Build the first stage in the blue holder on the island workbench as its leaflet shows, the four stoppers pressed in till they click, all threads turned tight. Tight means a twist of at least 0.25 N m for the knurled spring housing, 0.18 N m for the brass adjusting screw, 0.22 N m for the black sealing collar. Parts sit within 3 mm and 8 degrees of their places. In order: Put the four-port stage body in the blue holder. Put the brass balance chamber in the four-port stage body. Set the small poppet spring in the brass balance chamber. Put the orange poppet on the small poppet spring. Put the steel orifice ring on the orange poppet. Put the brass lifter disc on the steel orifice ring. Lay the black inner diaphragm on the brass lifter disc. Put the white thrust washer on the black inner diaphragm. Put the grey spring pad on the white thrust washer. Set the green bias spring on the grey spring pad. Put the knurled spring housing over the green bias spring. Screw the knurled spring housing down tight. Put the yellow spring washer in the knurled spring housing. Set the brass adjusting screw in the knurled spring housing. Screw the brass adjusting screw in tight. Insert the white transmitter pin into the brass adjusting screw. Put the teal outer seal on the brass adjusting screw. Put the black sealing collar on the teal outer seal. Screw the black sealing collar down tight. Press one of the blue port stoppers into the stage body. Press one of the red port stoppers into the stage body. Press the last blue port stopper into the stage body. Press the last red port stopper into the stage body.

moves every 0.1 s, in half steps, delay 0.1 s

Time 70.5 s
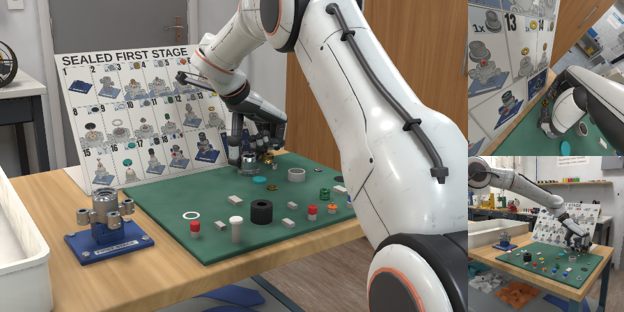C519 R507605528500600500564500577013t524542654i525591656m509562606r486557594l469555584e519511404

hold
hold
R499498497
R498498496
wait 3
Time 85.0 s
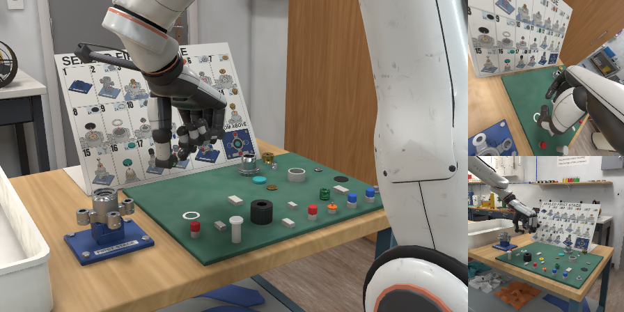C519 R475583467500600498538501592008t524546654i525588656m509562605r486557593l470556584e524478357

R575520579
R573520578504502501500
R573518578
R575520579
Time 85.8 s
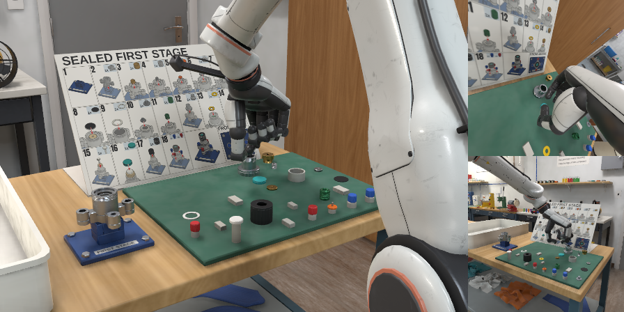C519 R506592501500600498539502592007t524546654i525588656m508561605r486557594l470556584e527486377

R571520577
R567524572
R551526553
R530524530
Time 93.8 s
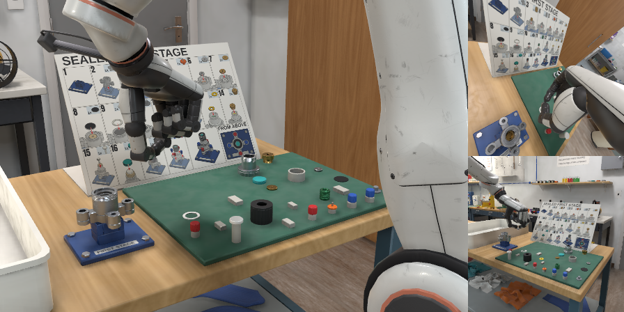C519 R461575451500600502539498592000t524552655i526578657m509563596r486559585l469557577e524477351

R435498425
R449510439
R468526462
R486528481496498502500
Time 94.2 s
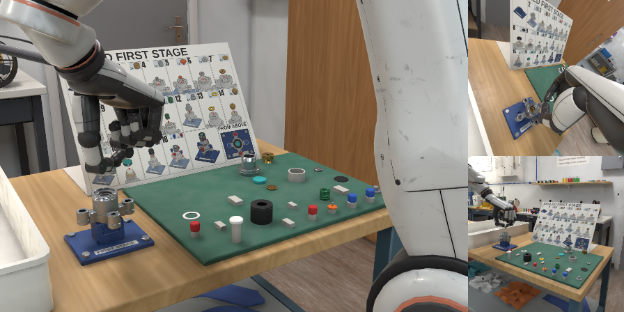C519 R450576439501600502539498592000t524552655i526578657m509563596r486559585l469557577e522477349

hold
R501500498
hold
hold
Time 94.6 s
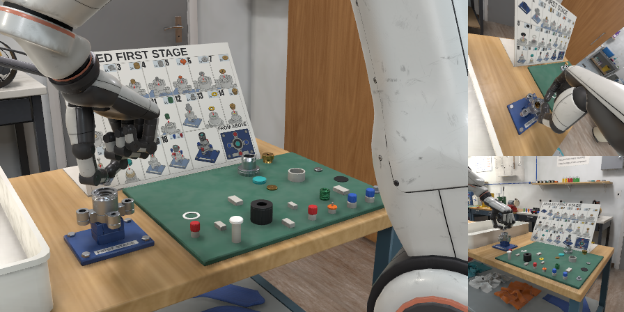C519 R449579438500600500539500592000t524552655i526578657m509563596r486559585l469557577e520478349

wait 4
R503500499
R504500501
hold
hold
hold
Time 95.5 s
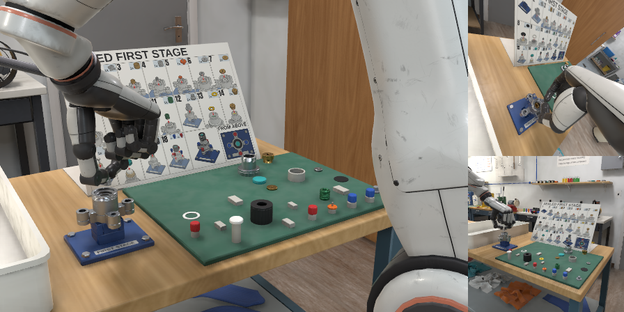C519 R449579438500600500538500592000t524552655i526578657m509563596r486559585l469557577e521478349

R494504501
R488508504
R491510503
R499508502
R503508499
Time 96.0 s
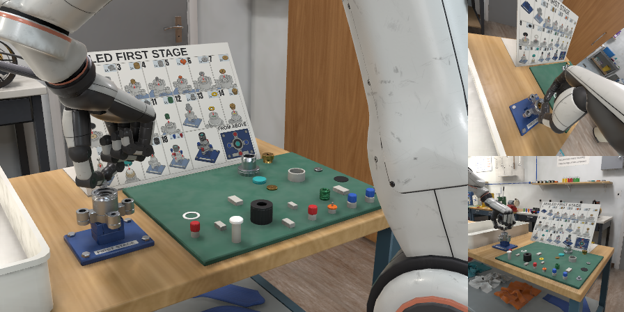C519 R447581439500600500538500592000t524552655i526578657m509563596r486559585l469557577e518478351

R504506498
R503506499
R503506499
R503508499
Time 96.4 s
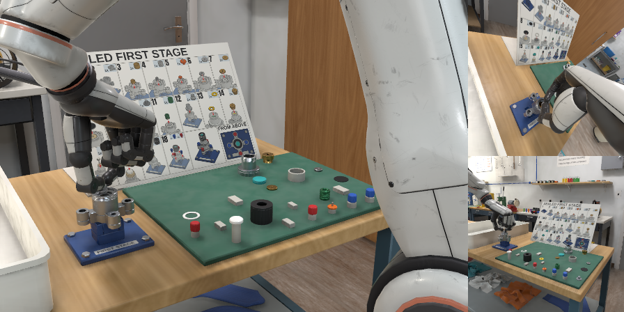C519 R447583439500600500538500592000t524552655i526578657m509563596r486559585l469557577e518479351

R501508498
hold
hold
R503498499
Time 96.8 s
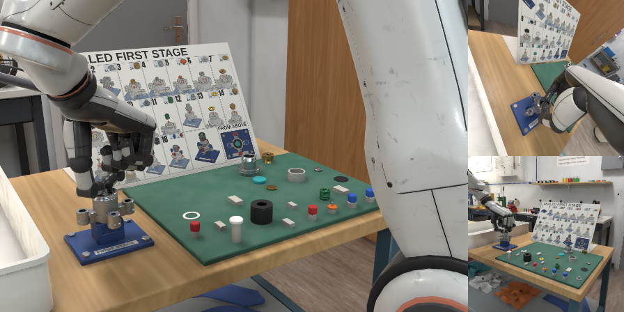C519 R447585439500600500538500592000t524552655i526578657m509563596r486559585l469557577e517479351

hold
Rt500502499i500498499
Rt500501500i500499500
Rt500499500i500501500
Rt500498500i500502500
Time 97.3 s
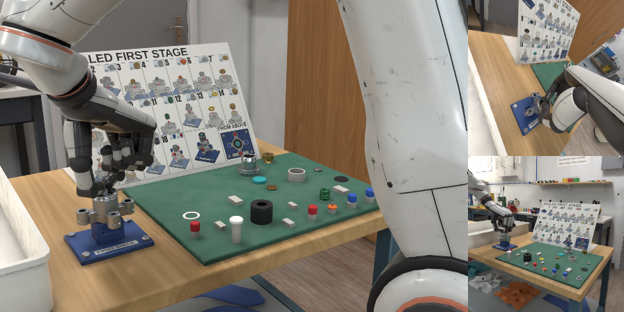C519 R447585439500600500538500592000t524552655i526578657m509563596r486559585l469557577e518479351

Rt500497500i500503500
Rt500493500i499508500m500500503r500500503l500500502
Ri499508500r500500504l501498504
Ri499507500m500500503r500501504l501498504
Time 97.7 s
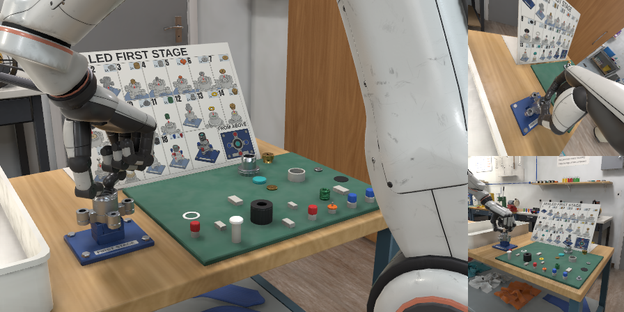C519 R447585439500600500538500592005t524547655i526584656m509562597r486559587l469557578e518479351

Rt500499500i499504500m500500503r500500503l501499504
Ri499503500m500500503r500500503
R503496499m500500503l501500502
R503486499m500500503r500499502l500500502
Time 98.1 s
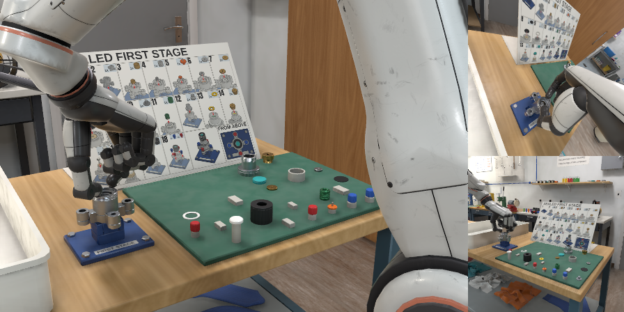C519 R447584439500600500538500592010t524544655i525590656m509562601r486559591l470555583e518479351

R504474498i500499500m500500503
R509470497m500500503r500499501
R516474494i500498500r500499501
R513486495r500499501l501500500
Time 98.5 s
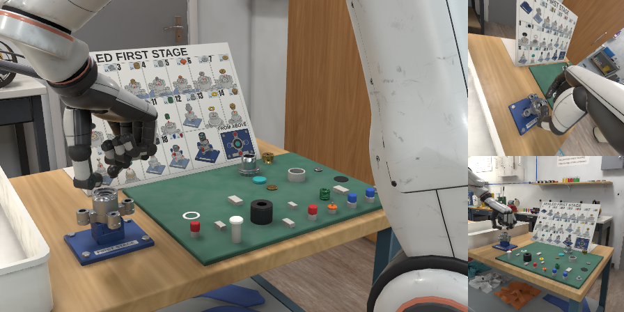C519 R448580438500600500538500592010t524544655i525590656m509562605r486558593l469555585e519478350

Rm500500501
hold
hold
hold
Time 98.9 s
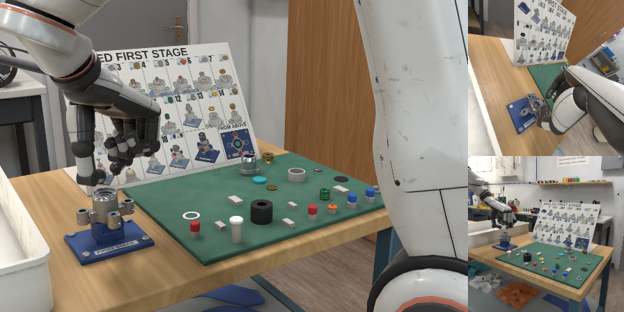C519 R449579438500600500538500592010t524544655i525589657m509562605r486557594l470555585e521477349

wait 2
R503488499
R503480499
R503484499
R503494499
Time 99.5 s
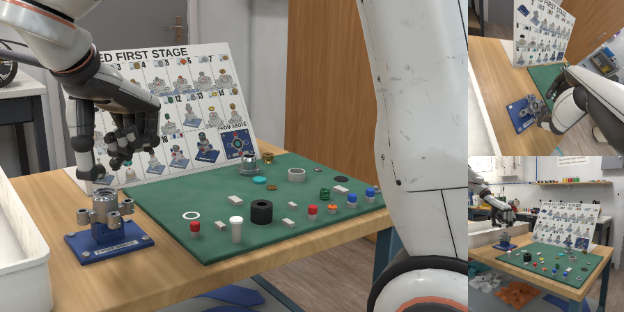C519 R449576438500600500538500592010t524544655i525589657m509562605r486557594l470555585e522477349

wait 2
Rt505503501i500504502m500500501
Rt535519502i497528511m499503524r500499507l500500502
Rt559543491i502575507m496538563r498513549l500500520
Rt560565472i509592489m495612562r492572576l488531557
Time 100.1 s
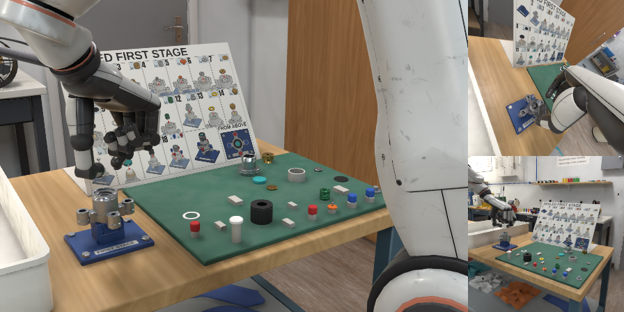C519 R449576438500600500538500592009t547555658i523608666m509562622r486556599l470555586e522477349

Rt530574456i511579470m499640519r490634543l475592551
Rt490564457i512540474m502612473r492624499l473608517
Rt484536475r497568474l483582479
Rt490512490i502497503m500513488r500517488l496532479
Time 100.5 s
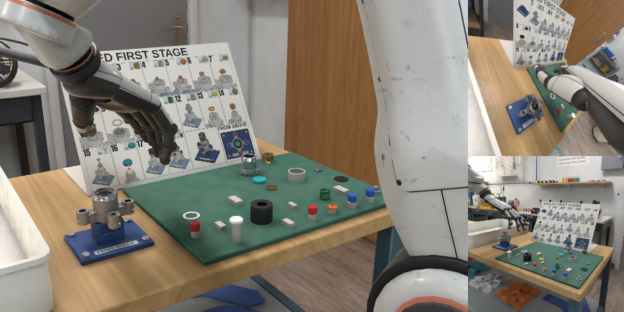C519 R449576438500600500538500592047t593633615i534700642m506702660r476680660l446639645e522477349

Rt500489509i491467528m499473519r501492506l499507493
Rt494468518i485422542m499397528r503430524l502478514
Rt478449518i490388531m502357480r508374492l515417518
Rt460439502i497402508m503388436r509384444l525391476
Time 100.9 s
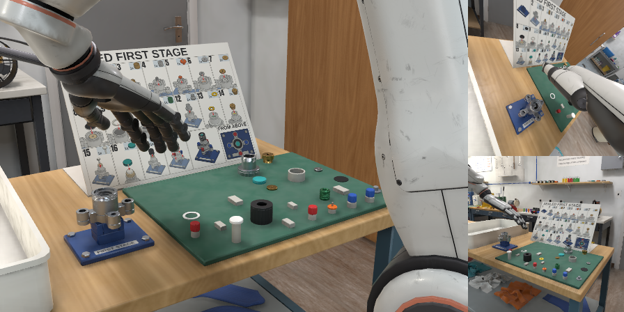C519 R449576438500600500538500592016t580633618i527666669m505674673r477674662l442664630e522477349

Rt459448491m504453436r506438425l520418443
Rt474469491i501480495l514471446
Rt487486497i501495498m500499493
Rt496498497i500498499m500500497r500500496l501500494
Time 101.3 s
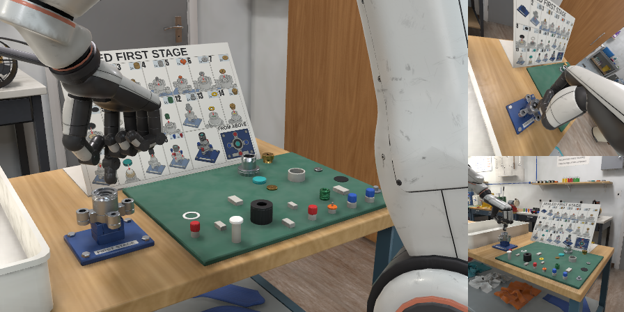C519 R449576438500600500538500592000t536566618i524571678m509562609r485557597l467555591e522477349

R501498498511500498500t497498497i500499500
R500498493528500497500t498499497i500497499
R497498486541500496500i500499500
R497500486545502497500
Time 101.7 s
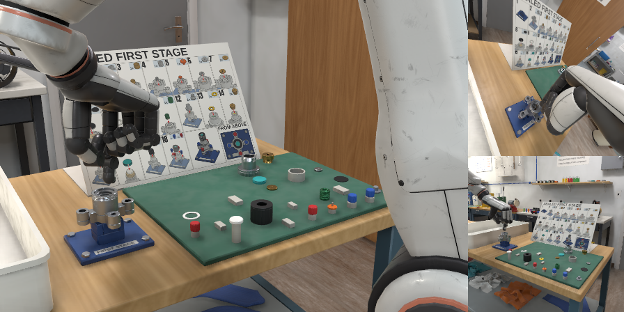C519 R449576438501600509538491592000t530563614i524567677m509562606r485557594l468555585e522477347

R497500491537500496500
R499500494518500498500
hold
hold
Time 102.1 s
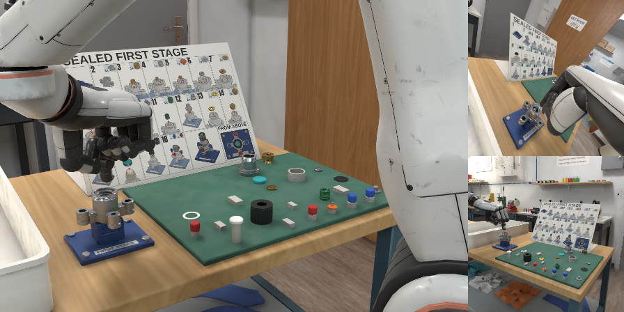C519 R448575437503594534538468587000t530563614i524568677m509562606r485557594l468555585e521477345

R502500501
hold
hold
R503498499
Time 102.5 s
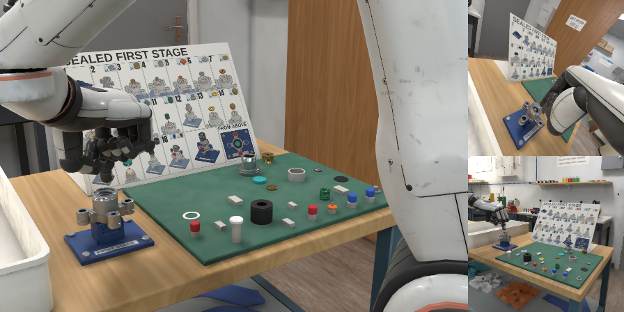C519 R448576437503594533538468587000t530563614i524568677m509562606r485557594l468555585e521477345

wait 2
R498504499
R496512499
R496516499
R498514499
R501508498
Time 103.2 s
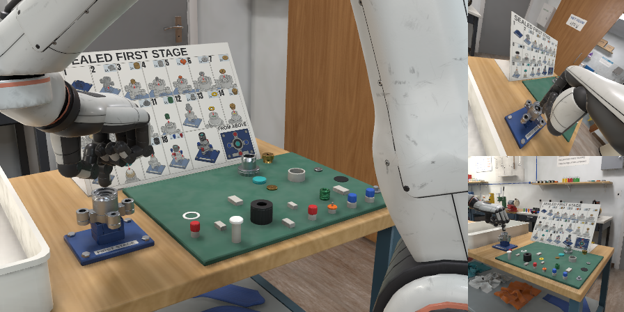C519 R447578437503594533538468587000t530563614i524568677m509562606r485557594l468555585e519477346

hold
hold
hold
R502502501
R502504501
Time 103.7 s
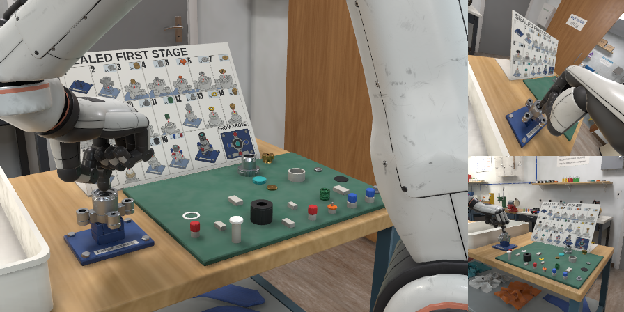C519 R447579437503594533538468587000t530563614i524568677m509562606r485557594l468555585e518478346

R503506499
R503504499
R503504499
hold
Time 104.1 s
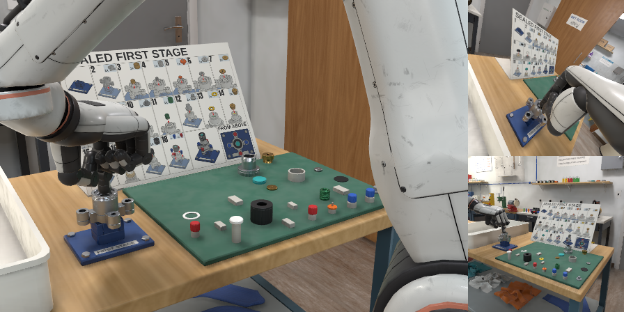C519 R447581437503594533538468587000t530563614i524568677m509562606r485557594l468555585e518478346

R503504499
R501504498
R500504500
R502502501
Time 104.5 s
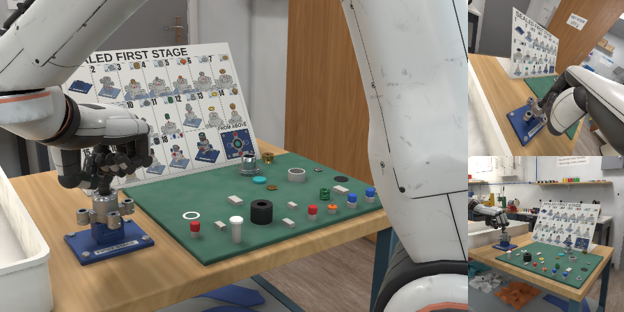C519 R447582437503594533538468587000t530563614i524568677m509562606r485557594l468555585e517478346

R503504499
R503504499
R503504499
R503506499
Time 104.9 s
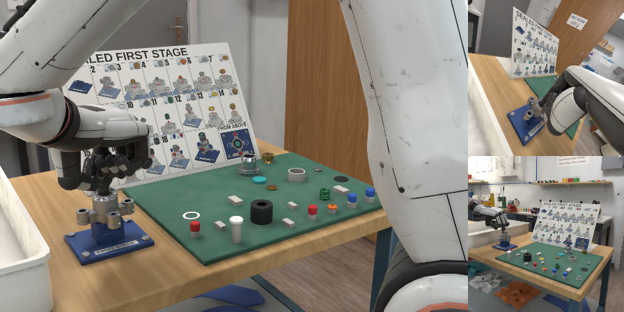C519 R447582437503594534538468587000t530563614i524568677m509562606r485557594l468555585e517478346

R503508499
R503510499
hold
R502498501
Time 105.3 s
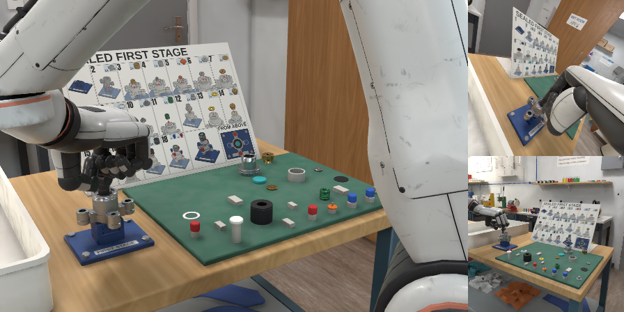C519 R447582437503594534538468587000t530563614i524568677m509562606r485557594l468555585e517478346

hold
hold
hold
hold
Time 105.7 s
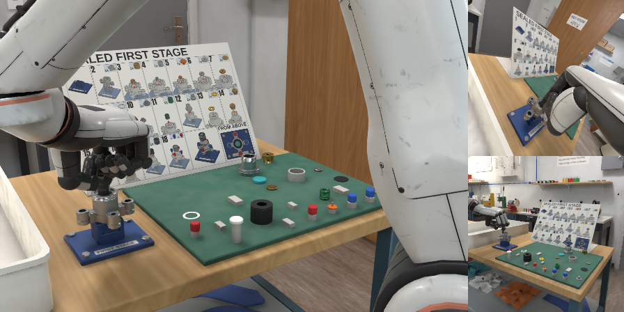C519 R447582437503594533538468587000t530563614i524568677m509562606r485557594l468555585e517478346

Ri500501500
R503494499
R503482499
R504474501492500502500
R508474506477500502500
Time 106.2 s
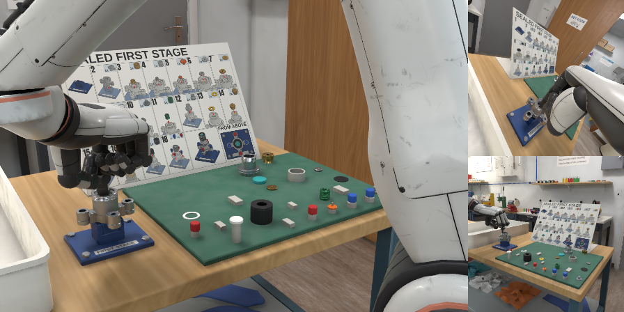C519 R447581437503594533538468587000t530562614i525566676m509562606r485557594l468555585e518478346

R512478511462500503500i499502501
R515480513452500504500
R512484511461500505500
R505490503481500504500
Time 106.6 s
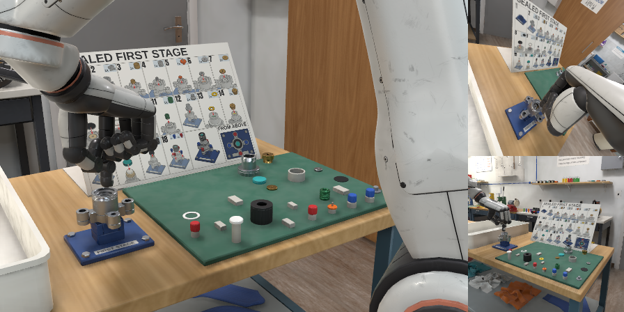C519 R449577437502600509539491592000t530563614i525567677m509562606r485557594l468555585e521477347

R503496499
hold
hold
Rt500500503i499505501
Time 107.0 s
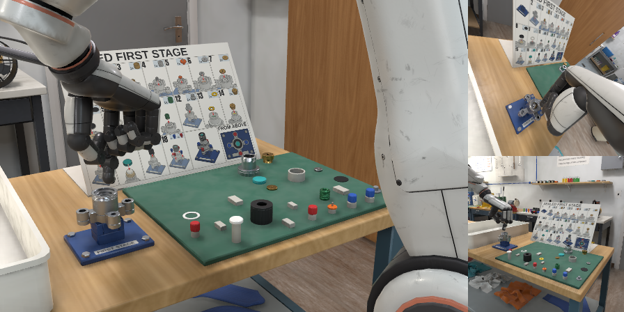C519 R449576437500600500539500592000t530563614i524568677m509562606r485557594l468555585e522477349

Rt499499521i497524505
Rt496477552i497550506
Rt493438558i496564500l501501500
Rt493429537i499554494
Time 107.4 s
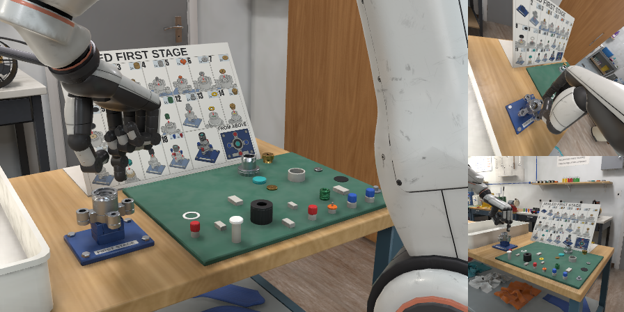C519 R449576437500600500539500592010t527552654i521606683m509562606r485557594l468555585e522477348

Rt496448509i501531493l502501500
Rt499477497l501500500
Rt500491498i501507498
hold
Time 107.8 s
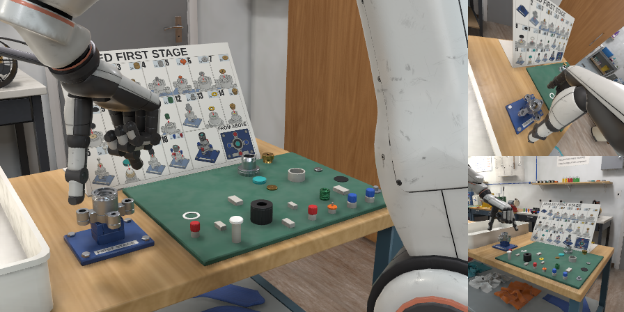C519 R449576437500600500539500592094t522487676i522642678m509562606r486557594l470555585e522477349

hold
hold
Rt505503501i500503499m500500501
Rt536525504i503514495m499502520r500500503l501500501
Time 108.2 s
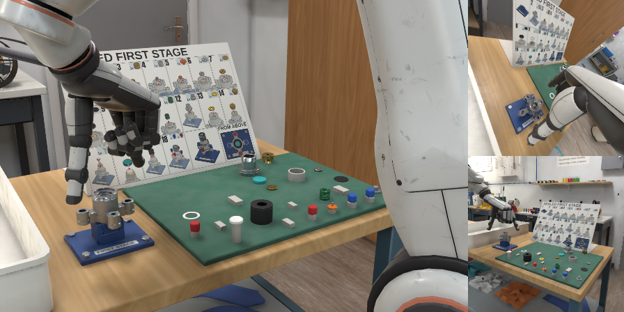C519 R449576437500600500539500592100t522484675i522648676m509562606r486557594l469555585e522477348

Rt574565490i508535481m497535561r498509544l500500518
Rt578604462i512543472m496608564r493565577l490526554
Rt536621437i513537471m499648514r484627552l476584555
Rt482600441m501615475r490633498l470609519
